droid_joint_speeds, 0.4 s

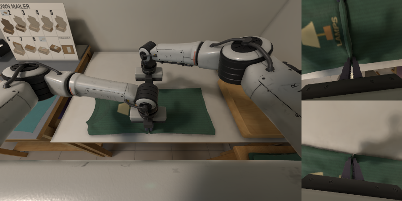R joints 86 -3 -112 51 -79 71 53, 545 10 797, 0 0 -100, 0 -100 0, 8. L joints 75 16 -99 111 -108 83 97, 326 9 796, 0 0 -100, 0 -100 0, 8. Torso joints 352. Base. Head 0 56. Camera 140 0 1309, 56 0 -83, 0 -100 0

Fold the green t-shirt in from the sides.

[0.00, 0.01, 0.00, 0.02, -0.01, -0.01, 0.01, 0.94, -0.01, -0.01, -0.01, -0.01, -0.01, 0.00, 0.00, 0.94, 0.047, 0.000, 0.000, 0.000, 0.00, 0.00]
